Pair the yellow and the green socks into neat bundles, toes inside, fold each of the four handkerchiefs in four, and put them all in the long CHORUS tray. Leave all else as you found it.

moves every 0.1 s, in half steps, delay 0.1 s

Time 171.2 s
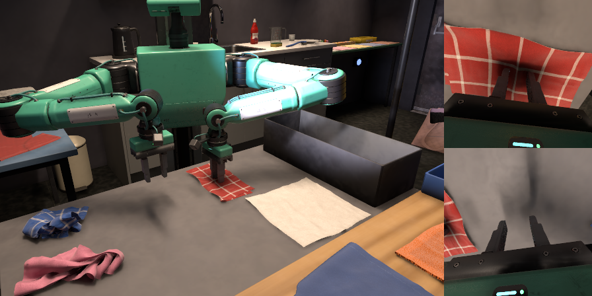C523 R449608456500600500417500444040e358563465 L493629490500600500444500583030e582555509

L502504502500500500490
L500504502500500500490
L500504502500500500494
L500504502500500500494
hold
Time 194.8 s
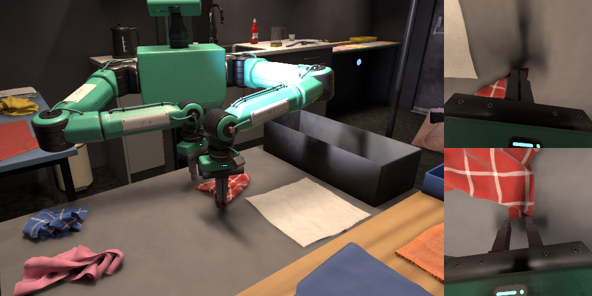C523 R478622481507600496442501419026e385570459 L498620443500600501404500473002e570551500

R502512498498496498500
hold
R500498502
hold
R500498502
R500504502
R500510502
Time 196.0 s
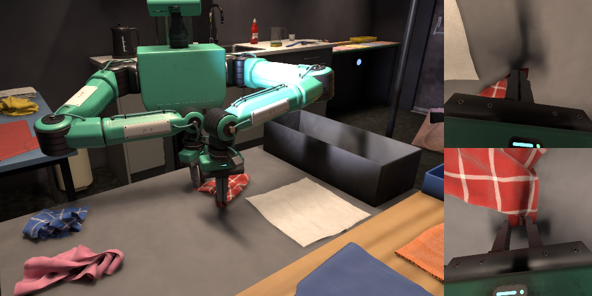C523 R479627480508600495444500417026e386574459 L498619443500600501403500476002e570551500

R500506502502500500497
R500504502502500500490
R500504502502500500497
R498504502500500500509
R498504502
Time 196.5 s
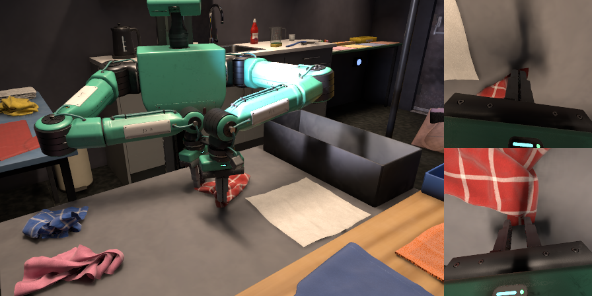C523 R479628480508600495444500417025e386574459 L498619443500600501403500476002e570551500

hold
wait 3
R498504502502500500490
R498504502502500500490
R498504502502500500490
R498504502500500500492
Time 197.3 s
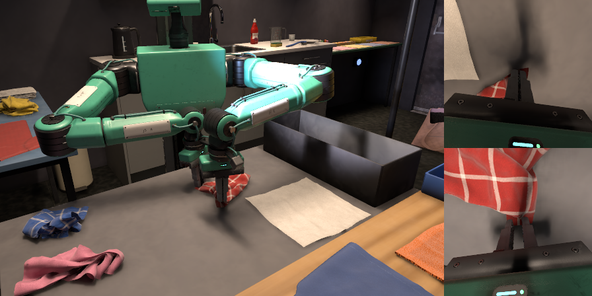C523 R479628480508600495444500417016e386574459 L498619443500600501403500476002e570551500

R498504502500500502492
R500504502500500502495
hold
R498504502
hold
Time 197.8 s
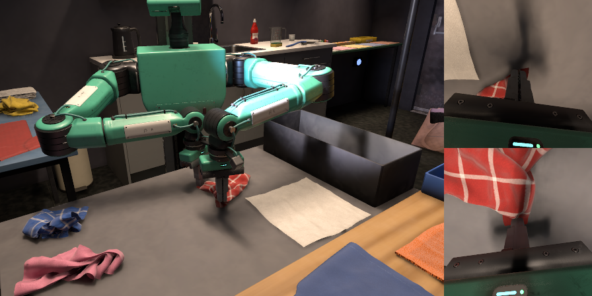C523 R479628480507600495444500417000e386574459 L498619443500600501403500476002e570551500

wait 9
R499498504 L498500502498508500500
R499490504502502500500 L498500502498516500500
R498482502 L498498502498524498500
R498480500500504500500 L498498500498530498500
R500486502503504504500 L498498500500534500500
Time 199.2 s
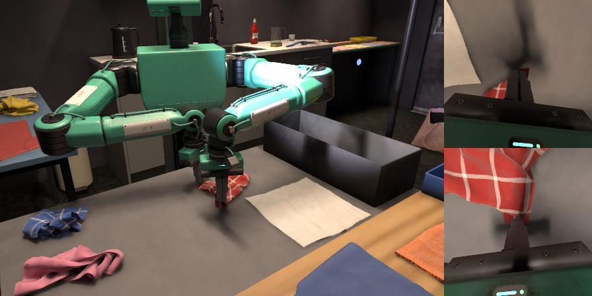C523 R479625480507600496443501418000e386573459 L497620443500600499401500489002e570552500

R504494501505506505500 L500498502500532500500e498500498
R506498499505506507500 L500498502500530500500
R504500499505506507500 L500498502500526500500
R504500501505504507500 L500500502500520500500
R504500499 L500498502500514500500
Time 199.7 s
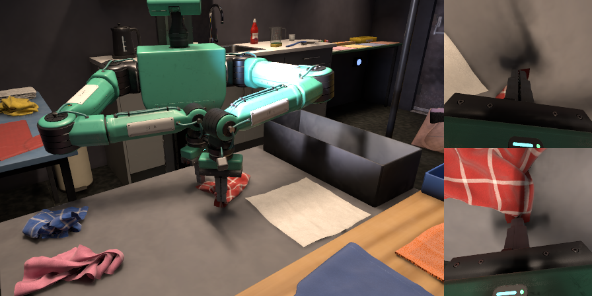C523 R480625480502600500439501421000e389572458 L497620443500600500401500515002e570552500

R502500500500502502500
hold
hold
hold
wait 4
R498500502500500500527
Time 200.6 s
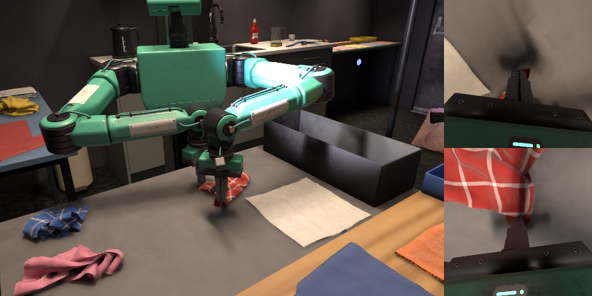C523 R480625480501600500438501422000e390572458 L497620443500600500402500520002e570552500

hold
hold
hold
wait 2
R500500498496498503500
R499504494493498505500
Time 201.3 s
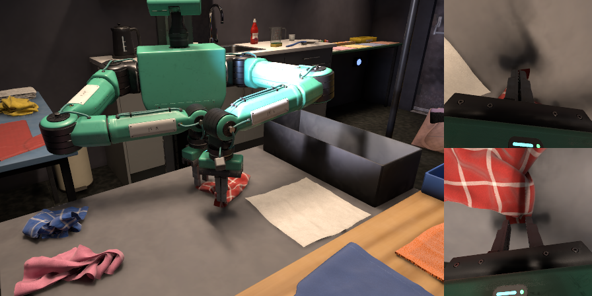C523 R480625480500600500438500421027e390572458 L497620443500600500402500520002e570552500

hold
R500500500496500503500
hold
R500498502500500500500
hold
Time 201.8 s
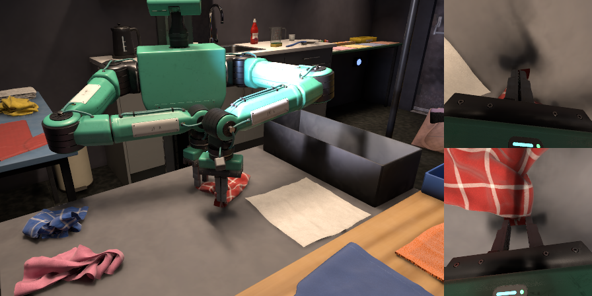C523 R480626479497600497439496421027e392571458 L497620443500600500402500520002e570552500

R498504500
R498510500
R498512502
R500510502
R500508502
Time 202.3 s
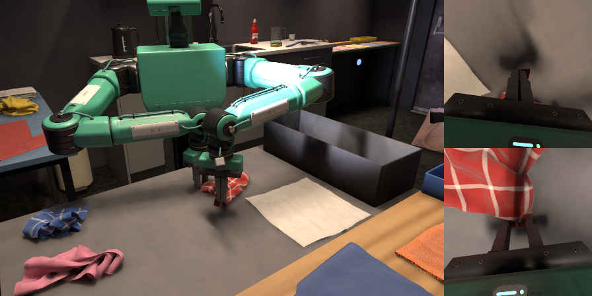C523 R480628479498600497438496421027e391573458 L497620443500600500402500520002e570552500

R500508502
hold
L500500500
R498506502
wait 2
R498506502500500502490
R498506502500500502490
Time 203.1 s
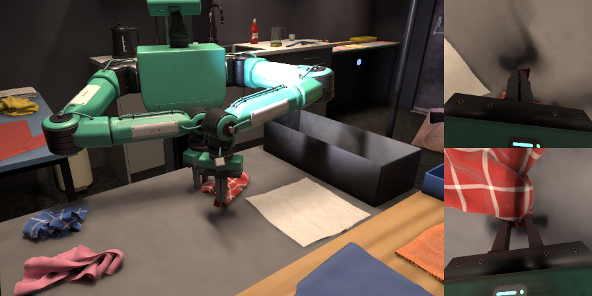C523 R480628479498600497439497421027e391573458 L497620443500600500402500520002e570552500

R500506502500500500490
R498506502498500500491
R498506502498500500491
R498506502500500502491
hold
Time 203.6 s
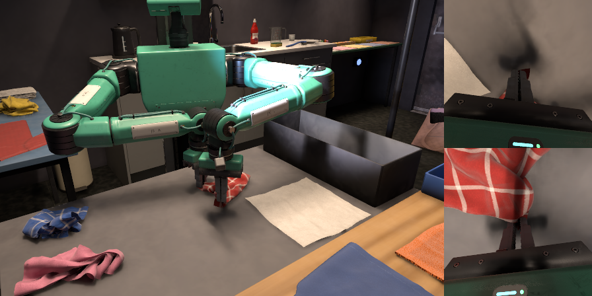C523 R480628479498600497439496421008e391573458 L497620443500600500402500520002e570552500

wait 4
R498504502
hold
R500506502500500500495
hold
R498506502
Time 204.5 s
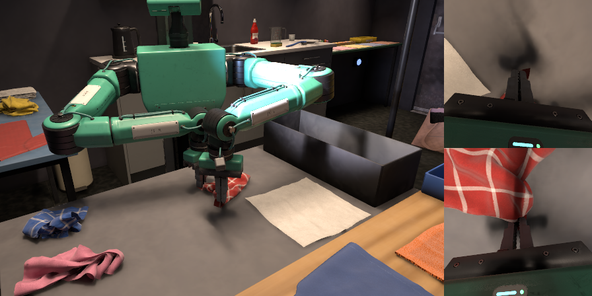C523 R480628479498600497439496421002e392573458 L497620443500600500402500520002e570552500

hold
hold
hold
hold
hold
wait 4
